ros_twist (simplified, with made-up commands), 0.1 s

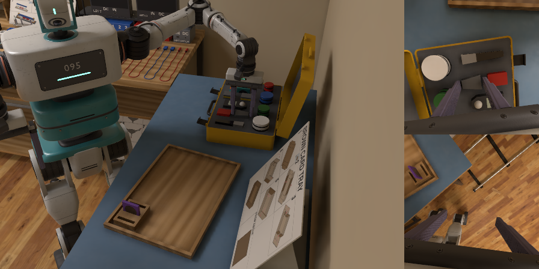R 372 -236 219, 0 0 -100, 0 -100 0, 128. L 253 558 83, 0 0 -100, -67 -74 0, 58. Base. Camera 1299 -187 934, -70 38 -60, 48 88 0

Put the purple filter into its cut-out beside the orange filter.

right_twist: {linear: {x: 0.000, y: 0.000, z: 0.000}, angular: {x: 0.00, y: 0.00, z: 0.00}}
right_gripper: {position: 0.128}
left_twist: {linear: {x: 0.051, y: -0.123, z: 0.106}, angular: {x: 0.00, y: 0.00, z: 0.37}}
left_gripper: {position: 0.054}
cmd_vel: {linear: {x: 0.000, y: 0.000}, angular: {z: 0.00}}
